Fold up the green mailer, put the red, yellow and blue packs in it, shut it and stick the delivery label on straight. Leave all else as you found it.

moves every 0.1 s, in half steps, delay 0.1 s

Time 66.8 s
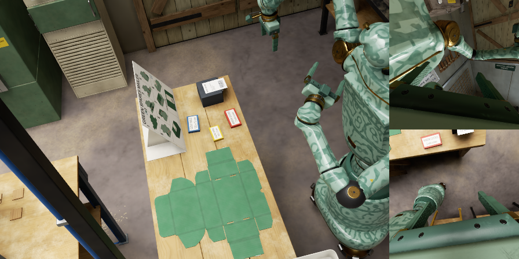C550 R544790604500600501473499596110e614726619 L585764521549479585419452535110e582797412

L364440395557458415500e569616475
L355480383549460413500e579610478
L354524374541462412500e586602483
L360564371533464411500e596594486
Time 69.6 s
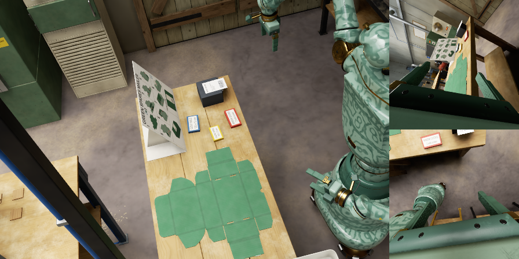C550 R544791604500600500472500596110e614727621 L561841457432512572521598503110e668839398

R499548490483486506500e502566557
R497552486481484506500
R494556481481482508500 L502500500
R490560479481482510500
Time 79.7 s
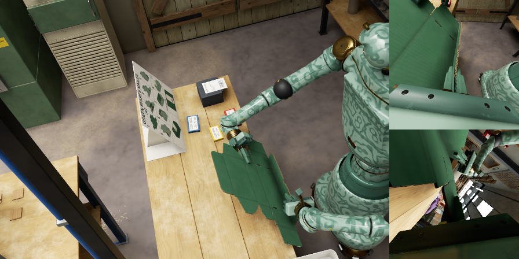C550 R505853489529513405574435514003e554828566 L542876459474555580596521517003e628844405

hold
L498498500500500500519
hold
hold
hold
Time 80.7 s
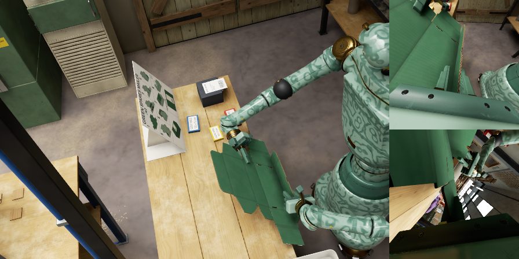C550 R504853489528512405574435514003e554828566 L543869458473555579596520518021e629841402

R496506498501498514500 L542426444518460458500
R492508497498500516500 L545436436521454452494
R492510499496502518500e502504484 L535450437521452448500
R492516499496502520500e504504480 L514462441521452448500
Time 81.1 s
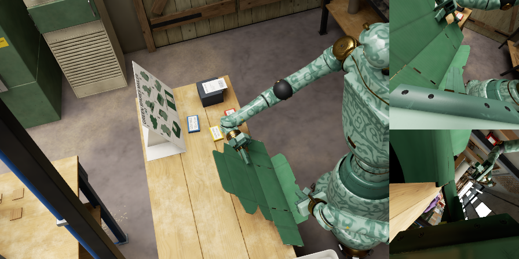C550 R504855489528514405580442515003e554827564 L551852446466554577587487548000e641828386

R492520497496502522500e504506482 L488480442522448446500
R494522497496502524500 L468492442520446444500
R496524500498502524500 L451504445518444444500
R500524502497502526500 L443510448518444446500
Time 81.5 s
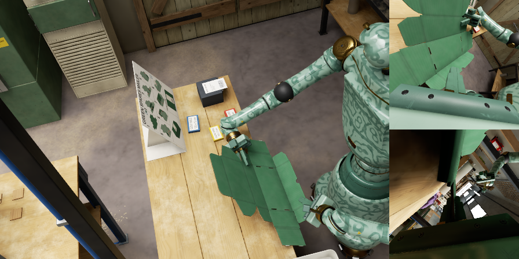C550 R503857488526514405586452516007e554828561 L549848436460557571557454569000e642822382

R502524502497502528500 L439514449518446446500
R506522503497502530500 L435514451517448448500
R510520501499500530500 L424516460514460459500
R512516503497500532500 L415518471511474475500
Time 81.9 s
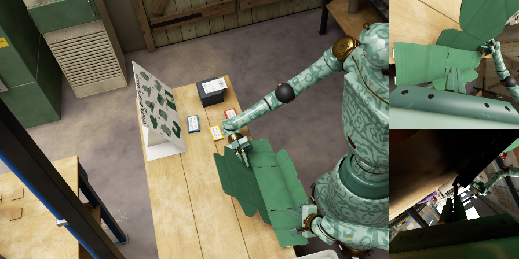C550 R503861488523515404593467517008e556831562 L537851425457565563505432573000e632819382

R514512503496500536500 L398522479507486489500
R516506504496502538500 L391524485504494496500
R512502503497502526500 L426516494
R506502503499500512500 L470506501
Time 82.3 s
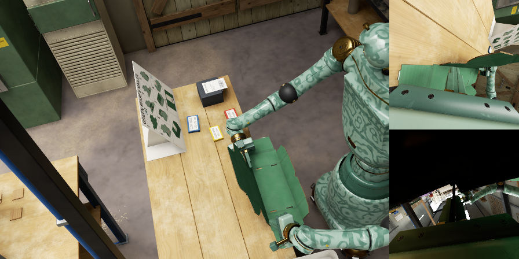C550 R506863489519517403598489518007e561837567 L517855419458566562488428568000e612819391

hold
hold
R500504500
L500504502
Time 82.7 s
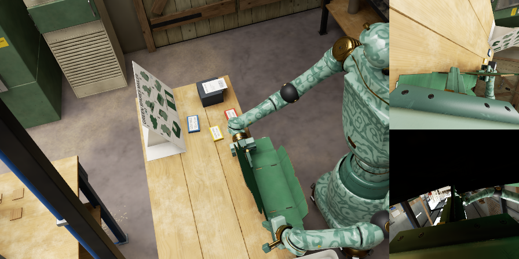C550 R506862489519517403598494518006e562837568 L513856419457566562488428568000e608819393

L498526518502502502500
L497550534506504503500
L506556541506504501500
L520548536504504500500
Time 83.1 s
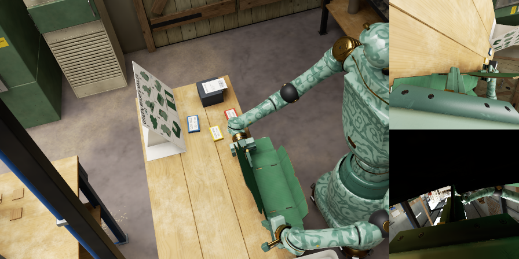C550 R506862489519517403598494518006e562837568 L513861423458564564489427567000e608822396

L536528524502500502500
L547512513500496504500
L549510517497492506500
L548510523493494505500
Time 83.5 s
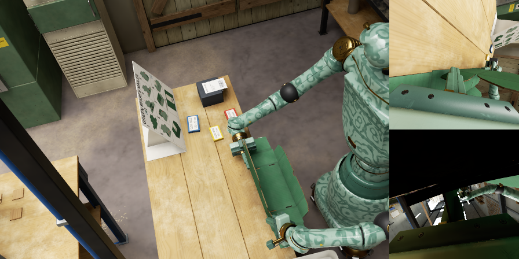C550 R507862489519518403598494518003e562837568 L519867428456562565491425566000e615827395

L543508535472498499500
L534502544448500493500
L523500549435500489500e468474497
L511498547433500491500e444484518
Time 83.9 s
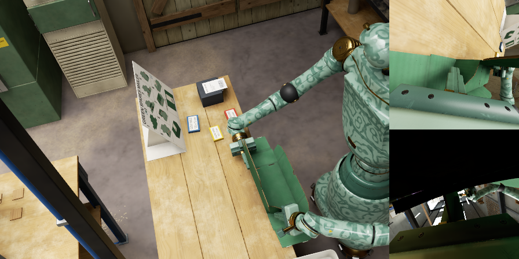C550 R507862489519517403598494519003e562837567 L527868434455574550489439579000e622826390

L500498542441500492500
L492496535452500495500
L485498533466498499500
L476498534478498504500
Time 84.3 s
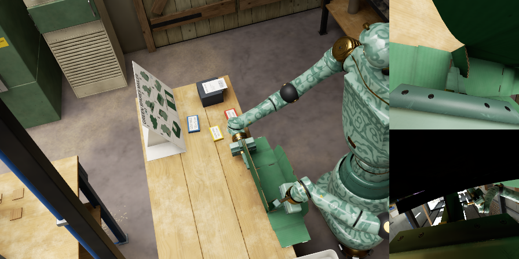C550 R506862489519517403598494519003e562837568 L528868443459590515486478596000e611823395

L469500529485498509500
L468500521489500509500
L498500500500500500500
L531500477515502489500
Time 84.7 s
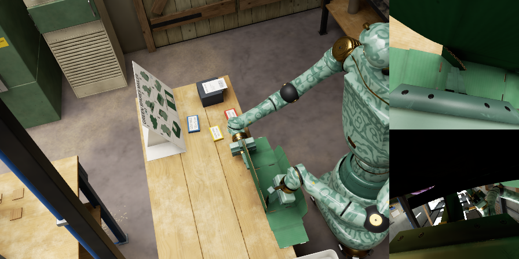C550 R506862489519517403598494518003e562837568 L522868448455589502485490598000e603824402

L539500458531502491500
L532500447536508498500
L544496424524530504500
L566492402501554512500
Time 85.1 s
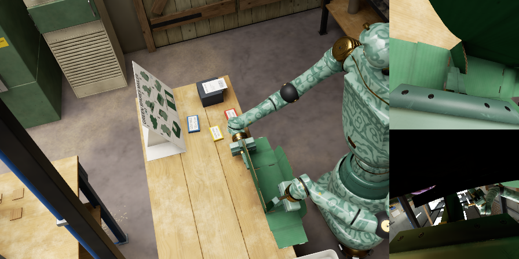C550 R506862489518517403598494518003e562838568 L529868442459589519487474596000e612823393

L597488399481566524500
L617490416471566531500
L619506454466562535500
L606524491466558535500
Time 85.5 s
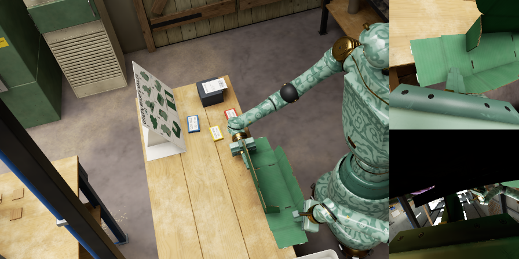C550 R506862489519517403598494518003e562838568 L547866423457585529530484594000e637815379

L571528529469554531500
L537518552473548529500
L507506565477540524500
L488498561482532518512
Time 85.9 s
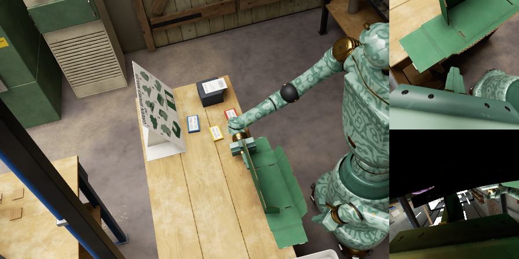C550 R506862489518517403598494518003e562838568 L562870427448581528564515575000e652810376

L466488535480534514500
L453484509476538514526
L460486502474540513500
L475490507475538511512
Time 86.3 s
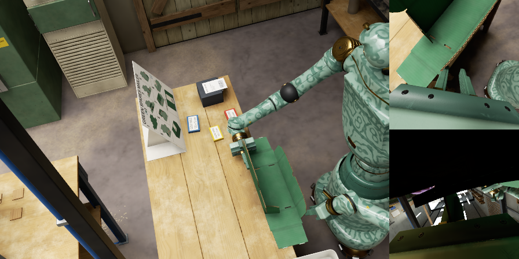C550 R506862489518517403598494518003e562838568 L557869434447579530579533552031e645815378

L482494518475538509500
L481492524479534510506
L482494534488522503500
L484496539497510494495
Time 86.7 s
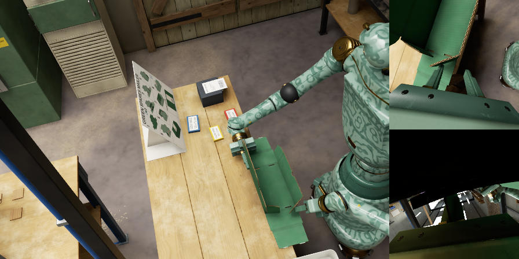C550 R506862489519517403598494518003e562837568 L552867438449581530586546521049e637817380

L488498541499504486500
L492498541500506484481
L496498542500508482500
L500502540502506482482
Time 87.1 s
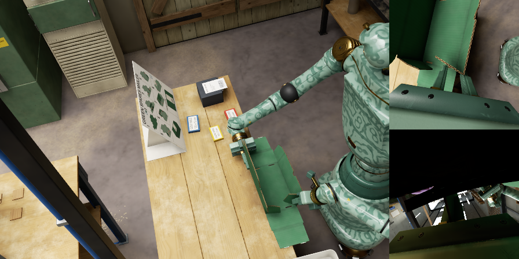C550 R506862489519517403598494518003e562837568 L549866446459585532591538516027e627820384

L504502537501504488500
L507504527500502496527
L502500500502500502500
L493496469501496508523
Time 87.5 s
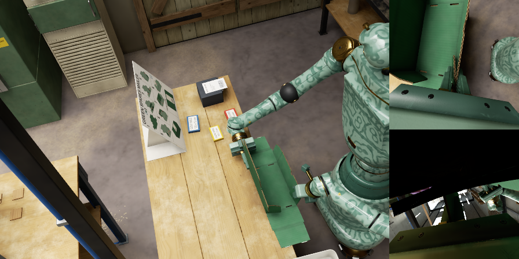C550 R506862489519518403598495518003e562837568 L550867452466588533594532514026e622821386

L495496447500492516500
L506500438496492524480
L520502428483492530500
L526506422466494533487
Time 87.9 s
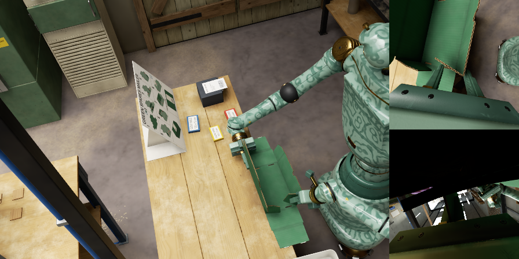C550 R506862489519517403598494518003e562837568 L550867444455584531589541517036e631819382

L527514434458498536500
L527524453456502538497
L525534472456504538500
L522540484456506540497
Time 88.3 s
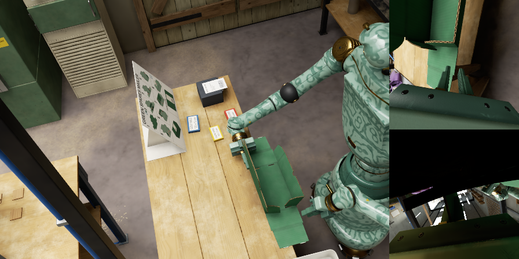C550 R506862489519517403598494518003e562837568 L555869430435575509576565504020e645818379

L521544490456508540500
L519544492456508540500
L507546493458508540500
L489546493460506536500
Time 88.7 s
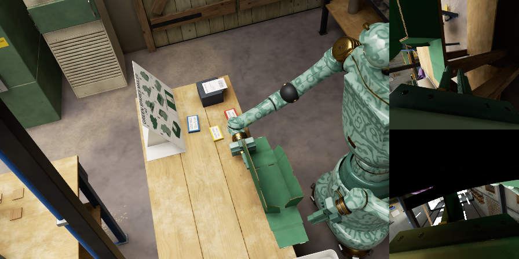C550 R506862489519517403598495518003e562837568 L560878427417555492555580476017e655826384

L461536492469504527500
L435520491482504516500
L415506487491502507500e444520516
L415496487e438512512
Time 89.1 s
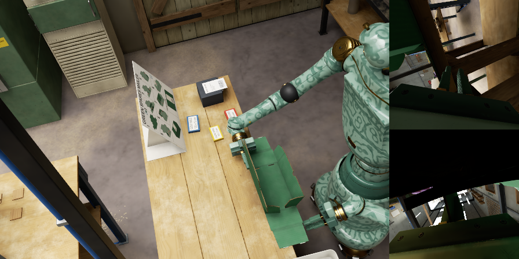C550 R506862489518518403598494518003e562837568 L553885426407535487537582456017e653835391

L443494492
L478496498502500500500
hold
hold
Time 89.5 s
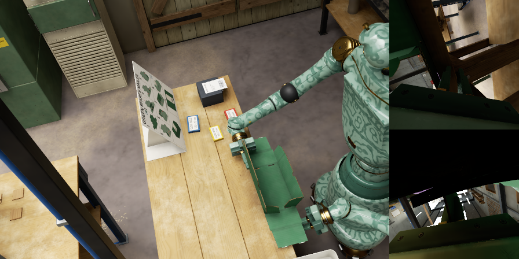C550 R506862489518517403598494517003e562838568 L541885424407534487536582455016e645837393

hold
L500478496512496505503
L503456492525490513509
L503446488531488515500
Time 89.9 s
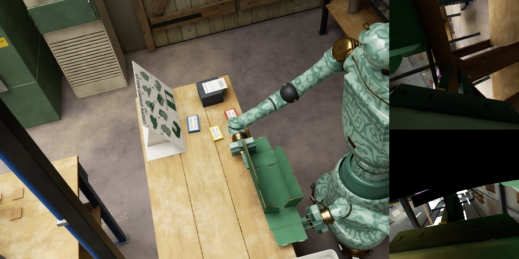C550 R506862489518517403598494517003e562838568 L541882424406532487535585460025e646837392

L503444488531490515508
L502440496533492515500
L501432508532492517508
L497430528532492517500e501506506
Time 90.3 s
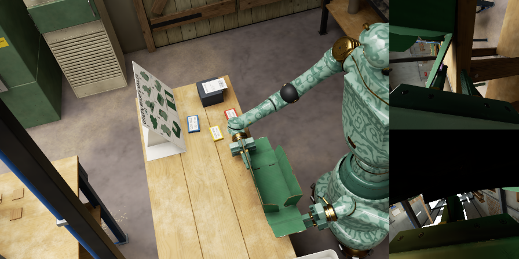C550 R506862489518516403598494517004e562838567 L541868423404524486525596486040e651835391

L491432545529492515505
L485442563519494510500
L479458568510498505500
L465476547500500502500
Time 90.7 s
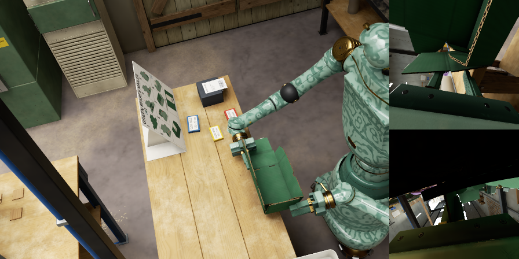C550 R506862489518518403598494518003e562838568 L539857433403518485518598502044e649839394

L450490515490502499506
L440496496480504496500
L440498496470506495507
L459498504459508492500
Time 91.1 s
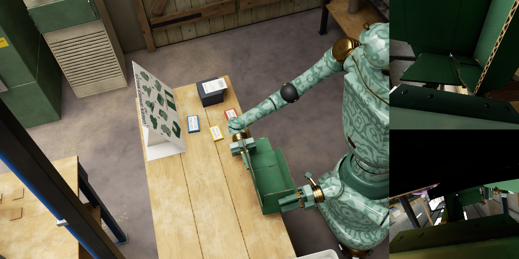C550 R506862489518519403598494517003e562838568 L529855436403518485519598492057e640842399

L483498512451510489505
L496502518451512489500e471480489
L498504520455512489500
L498506522459512488500
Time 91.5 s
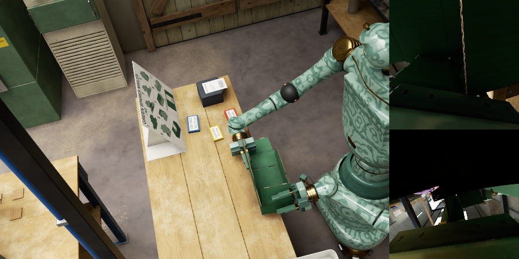C550 R506862489517518403599495516003e563838568 L525855437403520485524588459062e632839397

L496506518459510490500
R504504498498498502500 L498510518457510490500
R506504499 L500514516457510488503
R506504499498498504500 L500518516460512482500
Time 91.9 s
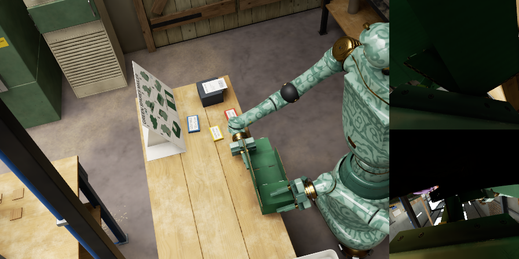C550 R506862489517518403599495516003e563838568 L525856441404522486526570433062e628837397

L499520514462514476500
R506504501496498504500 L501522510465514470497
R506504501496498504500 L501524506469514465490
L498528502477514445500e451458489
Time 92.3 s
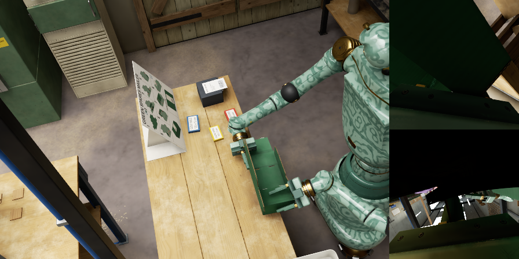C550 R506862489517518403599498516003e563838569 L525860443408536487529545416056e623833396

L492528499481516428488
L492526499477526429500
L496522502470536443490
L500522496472536459490
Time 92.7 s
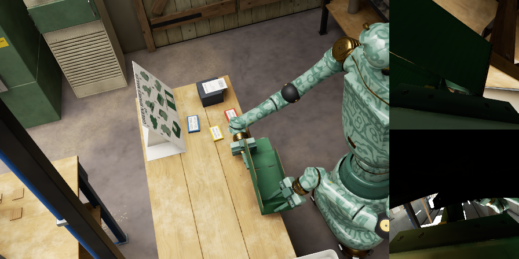C550 R506862489516517403599498516003e564839569 L524865442430570490530516406038e612823394

L502518496481528468476
L503512492492514479500
R506506497500496500500 L503506494497506486490
R506508497 L503504490499500490490
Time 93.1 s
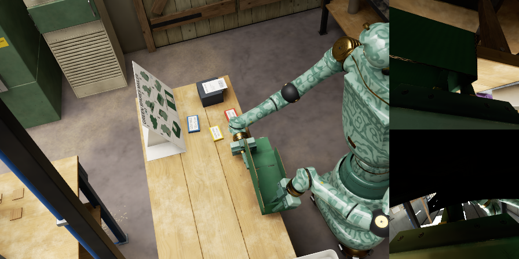C550 R506862489516518403599499516003e564839569 L524867441443582493514501401024e606817394

R506510499 L503502488499498492490
R506512499
R504514498 L499502490496498498490
L499502492496498498490
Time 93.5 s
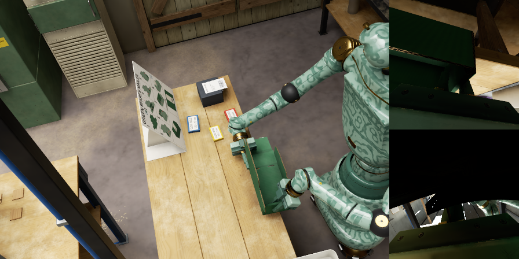C550 R506862489516517403599499516003e563838568 L525867441446584494514502401020e605815393

L499502492496498498490
L499504494498500500490
L499504494498500500491
L499504494498498500491
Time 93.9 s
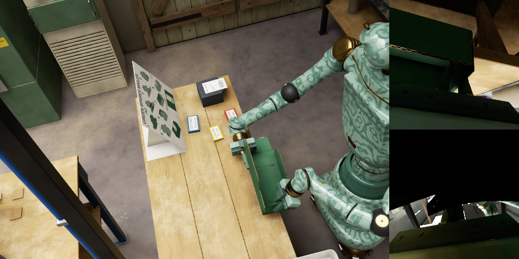C550 R506862489517517403599499517003e563838568 L525867440447584494514502401017e606815393

L499504494498498500492
L498504496498498500492
L498502500500500500500
hold
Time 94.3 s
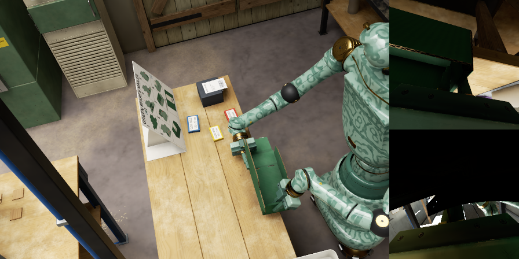C550 R506862489517517403599499517003e563838568 L525867440447584494514502401015e606815393

hold
R506514499
L498500500500500500500
hold
hold
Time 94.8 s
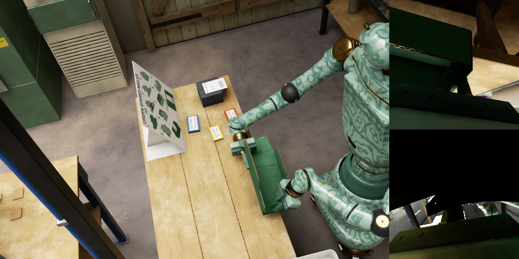C550 R506862489516517403599499516003e563838568 L525867440447584494514502401014e606815393

hold
hold
L498502500498500500504
L498504498
L498504498496498500510
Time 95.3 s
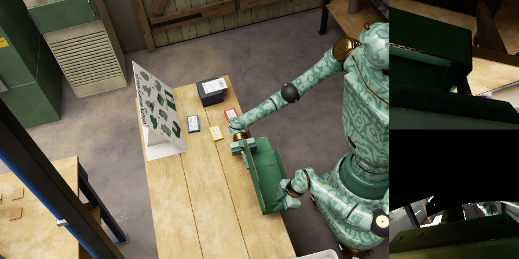C550 R506862489516517403599499516003e563838568 L525867440447584494514502401014e606815393

hold
hold
L498500498
L498500498500500500476
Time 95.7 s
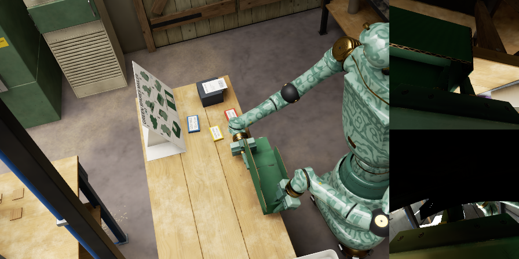C550 R506862489517517403599499517003e563838568 L525867440447584492515500401024e605815394

hold
hold
hold
hold
